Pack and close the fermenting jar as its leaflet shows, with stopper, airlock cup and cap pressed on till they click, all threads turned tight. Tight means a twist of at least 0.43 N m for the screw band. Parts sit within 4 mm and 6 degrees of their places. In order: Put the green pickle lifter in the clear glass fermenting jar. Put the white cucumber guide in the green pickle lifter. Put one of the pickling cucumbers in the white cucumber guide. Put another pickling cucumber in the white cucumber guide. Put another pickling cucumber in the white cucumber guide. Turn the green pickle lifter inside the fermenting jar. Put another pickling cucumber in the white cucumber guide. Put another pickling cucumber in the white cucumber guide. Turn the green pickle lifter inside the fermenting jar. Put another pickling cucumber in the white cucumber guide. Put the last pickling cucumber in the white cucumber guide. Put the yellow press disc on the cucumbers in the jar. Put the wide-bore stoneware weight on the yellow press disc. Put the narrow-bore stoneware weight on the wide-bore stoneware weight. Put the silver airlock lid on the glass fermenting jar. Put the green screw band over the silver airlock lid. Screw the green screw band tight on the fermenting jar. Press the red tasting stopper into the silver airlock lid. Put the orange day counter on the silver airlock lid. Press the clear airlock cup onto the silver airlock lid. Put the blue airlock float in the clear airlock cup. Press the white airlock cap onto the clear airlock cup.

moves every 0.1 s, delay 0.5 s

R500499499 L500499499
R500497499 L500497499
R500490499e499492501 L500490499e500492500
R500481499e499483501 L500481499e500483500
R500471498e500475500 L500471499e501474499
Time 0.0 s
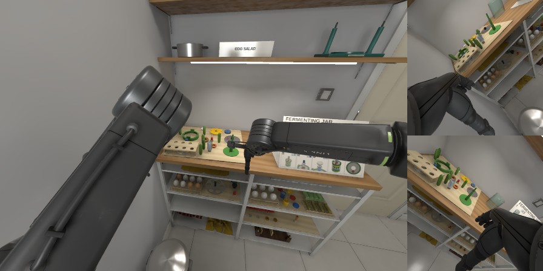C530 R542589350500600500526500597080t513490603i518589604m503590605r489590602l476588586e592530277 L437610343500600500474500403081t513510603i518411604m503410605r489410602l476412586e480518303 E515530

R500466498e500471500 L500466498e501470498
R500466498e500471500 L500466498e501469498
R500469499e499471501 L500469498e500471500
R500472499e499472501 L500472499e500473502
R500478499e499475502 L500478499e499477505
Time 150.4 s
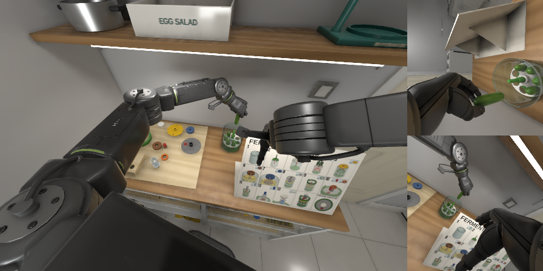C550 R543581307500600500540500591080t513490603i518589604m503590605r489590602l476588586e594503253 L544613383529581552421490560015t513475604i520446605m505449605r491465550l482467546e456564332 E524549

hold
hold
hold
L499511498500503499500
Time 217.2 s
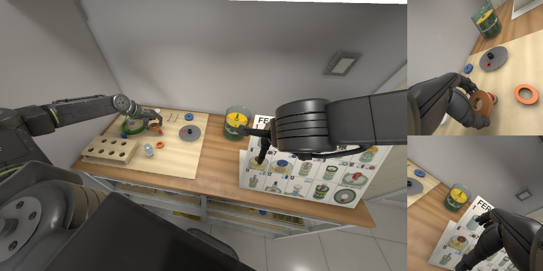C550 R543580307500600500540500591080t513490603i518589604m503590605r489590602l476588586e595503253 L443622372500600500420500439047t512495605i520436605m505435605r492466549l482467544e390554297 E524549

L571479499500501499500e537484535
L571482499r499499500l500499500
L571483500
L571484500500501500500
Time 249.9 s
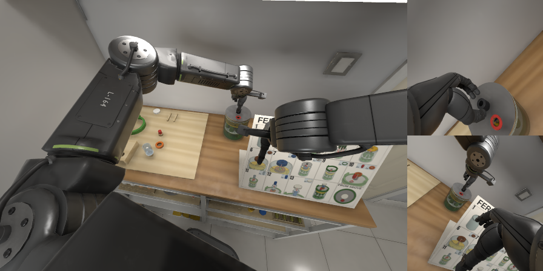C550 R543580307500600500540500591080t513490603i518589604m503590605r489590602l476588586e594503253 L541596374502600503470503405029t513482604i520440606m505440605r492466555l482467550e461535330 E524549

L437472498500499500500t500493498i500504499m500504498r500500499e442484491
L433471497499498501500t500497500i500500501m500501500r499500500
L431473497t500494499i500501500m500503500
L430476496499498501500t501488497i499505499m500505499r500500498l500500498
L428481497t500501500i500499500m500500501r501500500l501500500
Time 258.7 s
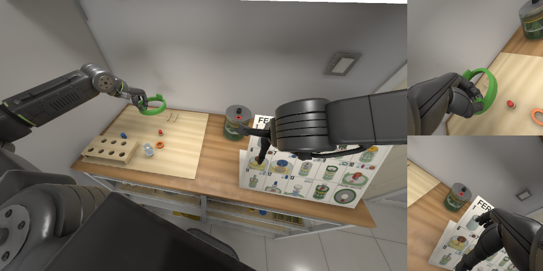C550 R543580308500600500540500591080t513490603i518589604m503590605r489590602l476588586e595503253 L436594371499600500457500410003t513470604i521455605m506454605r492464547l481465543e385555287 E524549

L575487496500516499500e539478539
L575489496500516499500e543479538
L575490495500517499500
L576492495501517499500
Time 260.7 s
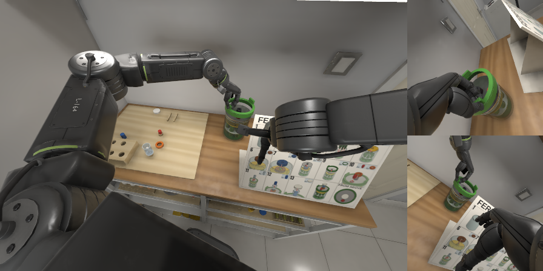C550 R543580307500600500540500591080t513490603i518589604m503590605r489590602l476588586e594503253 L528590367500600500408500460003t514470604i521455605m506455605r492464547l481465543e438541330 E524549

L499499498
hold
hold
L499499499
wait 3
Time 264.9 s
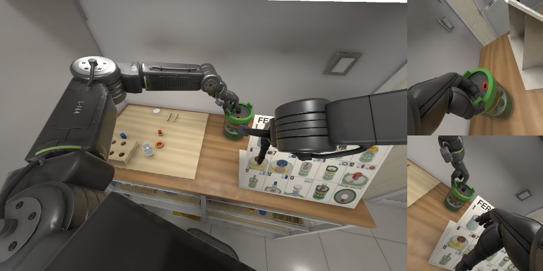C550 R543580307500600500540500591080t513490603i518589604m503590605r489590602l476588586e594503253 L528598367502600506408505460010t514473604i522451605m506451605r492464547l481465543e436544330 E524549

L500483499i499500500
L500480499r500500502l500500501
L500482498
Lr500500502l501500501
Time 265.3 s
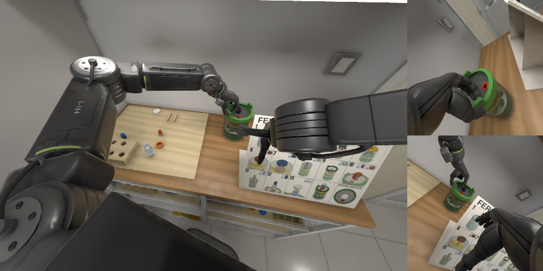C550 R543580307500600500540500591080t513490603i518589604m503590605r489590602l476588586e594503253 L528598367502600506408505460022t513478604i521443605m506443605r492466551l482467547e437544330 E524549

hold
hold
hold
hold
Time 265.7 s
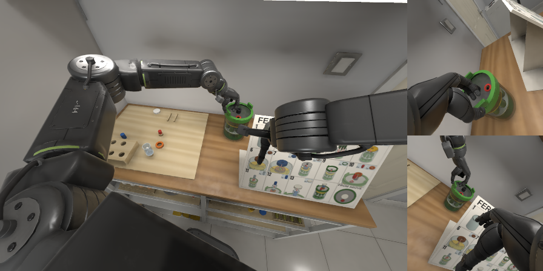C550 R543580307500600500540500591080t513490603i518589604m503590605r489590602l476588586e594503253 L528593368503600506408505460022t513478604i520443605m506443605r492466554l482467549e436542330 E524549

Lt500501501i500498501
Lt499512502i501485501m500492501r500500503l500500501
Lt498531499i500470498m499479501r499495523l500501510
Lt500544490i498456489m499458493r496468541l497486532
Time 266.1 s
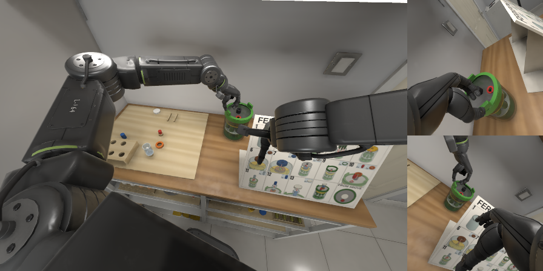C550 R543580307500600500540500591080t513490603i518589604m503590605r489590602l476588586e594503253 L528591367502600506408505460022t513478604i520443605m506443605r492466555l482467550e436541329 E524549

Lt499541484i497461484m498455486r495434533l494452535
Li498475486m498468487r495431514l491429511
Lt501512491i499489492r500453496l493439490
Li500496497m499494496r503479491l497468481
Lt501503497r503491494l500490490
L501499499500498500500t500495504i500505504m500505504r502504503l503504504
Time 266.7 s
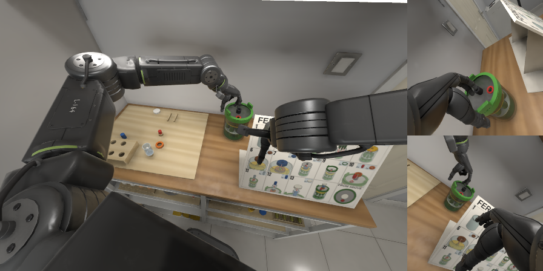C550 R543580307500600500540500591080t513490603i518589604m503590605r489590602l476588586e594503253 L528591367503600506408505460081t512512602i519408601m505414604r488454588l482465571e436541329 E524549

L502499500500494500500t500489508i500511508m500511508r501505504
L503500501500488500500t500492507i500501501m500501500l501504504
L505500501500484499500t500491505i500505502m500502500r500504503l501502502
L506500502500480499500t500503498i500502502m500504503r500504503l500503503e511491501
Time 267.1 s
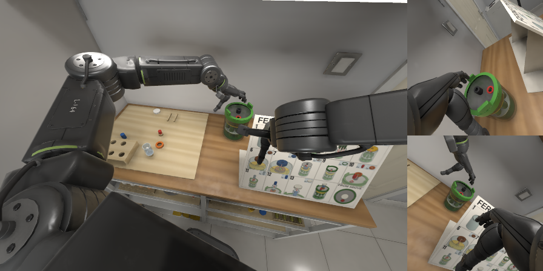C550 R543580307500600500540500591080t513490603i518589604m503590605r489590602l476588586e594503253 L528591367503600506408505460081t513531590i518391590m503391592r488393590l473397572e436541329 E524549

L506500502499479499500t500502498m500504503r500504503
L506500502499478500500t500501499m500504503r500503502
L506500502499478500500t500498501i500503502m500502501
L507500502500478500500t500497502
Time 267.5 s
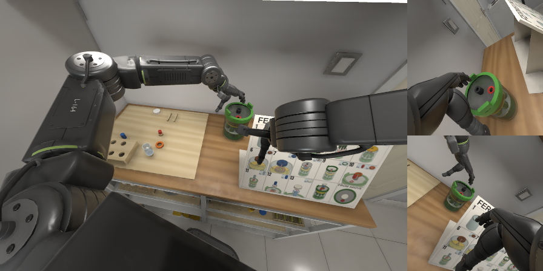C550 R543580307500600500540500591080t513490603i518589604m503590605r489590602l476588586e594503253 L529591368502600506411505454081t512522597i518396595m503396596r489396593l476401576e437541330 E524549

L506500502500478500500t500495503i500504502
L506500502500478500500t501485506i500510504m500505502
L506500502499478499500t500500501i500500501m500500501e520495501
L506500502499478499500t500496502i500502501m500501501
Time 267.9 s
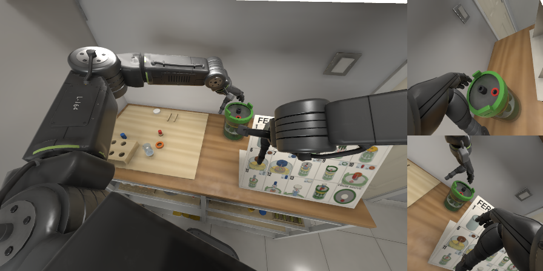C550 R543580307500600500540500591080t513490603i518589604m503590605r489590602l476588586e594503253 L530592369502600505422505438081t513523596i518399597m503400599r489400596l476403579e440539330 E524549

L506500502500478499500t500507497i500495498m500498500
L506500502500478500500
L506501502500478500500
L506501503499477500500
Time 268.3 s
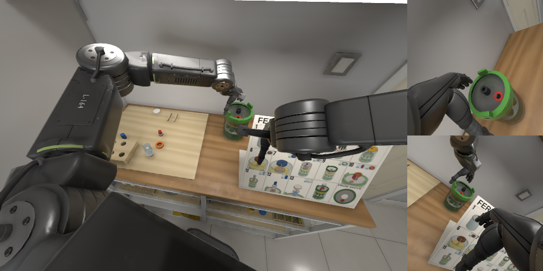C550 R543581307500600500540500591080t513490603i518589604m503590605r489590602l476588586e594503253 L532592370500600505441504419081t513514601i518406601m503403600r489401597l476404579e446537330 E524549

L507501502499478500500e527498499
L507500502499478500500e529493497
L506500502499478500500e530486494
L506500502500478500500e532486493
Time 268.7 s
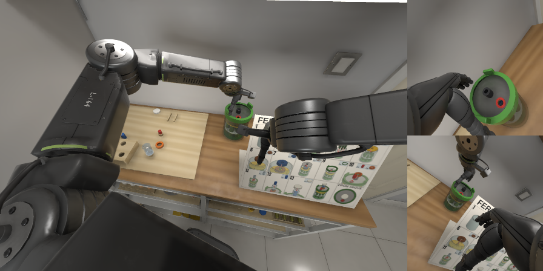C550 R543580307500600500540500591080t513490603i518589604m503590605r489590602l476588586e594503253 L534592371500600504462504408081t513518599i518402599m503402601r489401597l476404579e452536331 E524549

L505500502500477500500e533485491
L505500502500478500500e534486490
L505500502499478500500e533490490
L506499503499478500500
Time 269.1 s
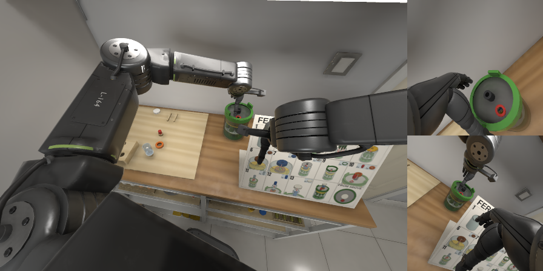C550 R543580307500600500540500591080t513490603i518589604m503590605r489590602l476588586e594503253 L536593372500600502485502401081t513519598i518402599m503402601r489401597l476404579e460534330 E524549

L506500503499478500500
L506500502500479500500e530504492
L504501501500482500500e527501491
L503500501500486500500
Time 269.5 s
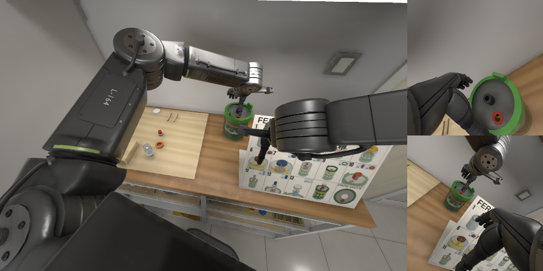C550 R543580307500600500540500591080t513490603i518589604m503590605r489590602l476588586e594503253 L538593373500600501505501400081t513519598i518402599m503402601r489401597l476404579e467531328 E524549

hold
hold
hold
hold
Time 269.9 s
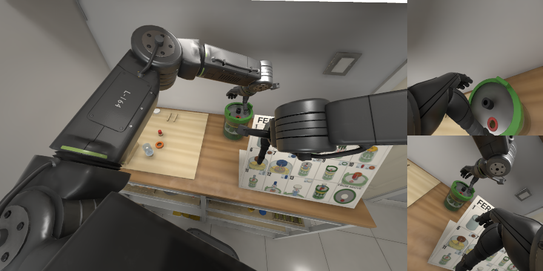C550 R543580307500600500540500591080t513490603i518589604m503590605r489590602l476588586e594503253 L539593374500600500529500404081t513519598i518402599m503402601r489401597l476404579e476530326 E524549

hold
L499509498
L499518498
L499522498
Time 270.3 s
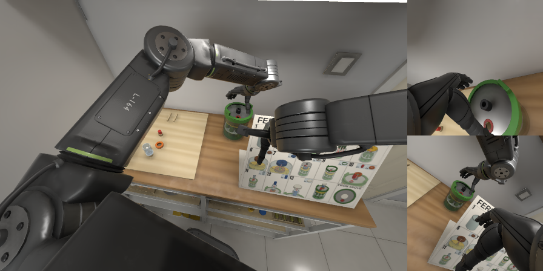C550 R543580307500600500540500591080t513490603i518589604m503590605r489590602l476588586e593503253 L540593375500600500540500408081t513519598i518402599m503402601r489401597l476404579e482530324 E524549

L499519499
L499513499501505499500
L499508499500510499500
L499504499500518500500
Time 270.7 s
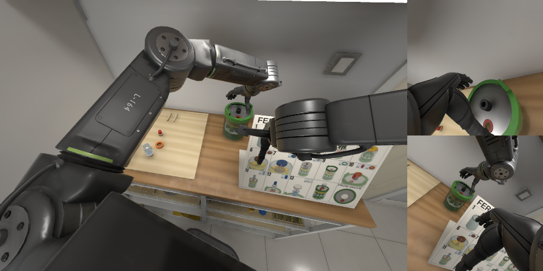C550 R543580307500600500540500591080t513490603i518589604m503590605r489590602l476588586e594503253 L540595374500600500540500408081t513519598i518402599m503402601r489401597l476404579e482530324 E524549

L499504500499524500500
L500504501499534500500
L499503501499542499500m502501501
L499503501499548499500
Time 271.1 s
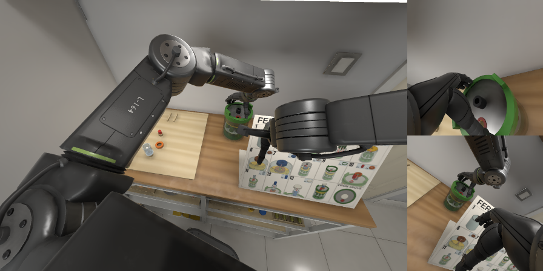C550 R543580307500600500540500591080t513490603i518589604m503590605r489590602l476588586e594503253 L540600375500600501537501407081t513519598i518402599m502401600r489401597l476404579e481533325 E524549

L499503501498551500500m503501501
L500503500498552500500m503502501
L500503500498552500500t499500500
L500503500499552499500m502503502
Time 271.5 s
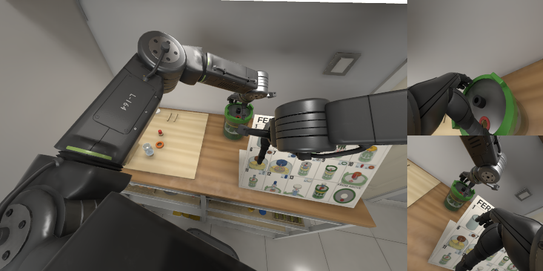C550 R543580308500600500540500591080t513490603i518589604m503590605r489590602l476588586e594503254 L541600375499600501507501400081t513519598i518402599m502400599r489401597l476404579e474532328 E524549

L500503500499552499500m501504502
L501503500499552499500m501505503
L501503500499552500500
L501503500499552500500m501506503
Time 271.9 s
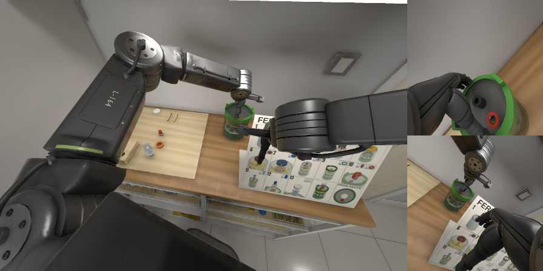C550 R543580308500600500540500591080t513490603i518589604m503590605r489590602l476588586e594503254 L541601375499600501455500411081t513520598i518402599m504399599r489401597l476404579e462534330 E524549

L501503500499552500500
L501504499499546500500
L501504498499540500500
L500504497499531501500m501505502e525514499
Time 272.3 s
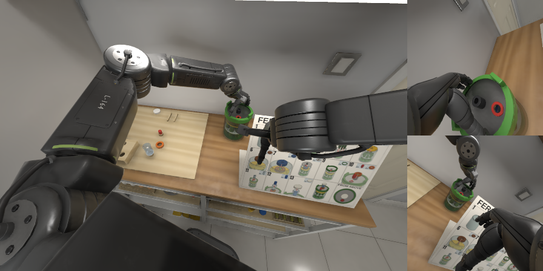C550 R543580308500600500540500591080t513490603i518589604m503590605r489590602l476588586e594503254 L541601375500600501415500447081t512520598i518402599m504399599r489401597l476404579e455542332 E524549

L500502497499524501500t501500501
L500498497499516502500m501506503
L500492498500508502500t501500500
L500484498500502502500t501499500
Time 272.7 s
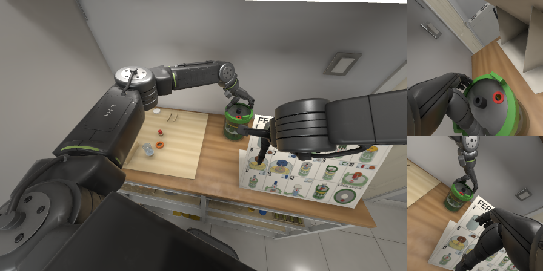C550 R543580307500600500540500591080t513490603i518589604m503590605r489590602l476588586e594503253 L541601376501600501400501493081t512520598i518402599m504400600r489401597l476404579e458552333 E524549

L499479498500495501500
L499481498500485500500m500498499
L498488498500473500500t499500500m499496498
L498495498500459500500e476475500
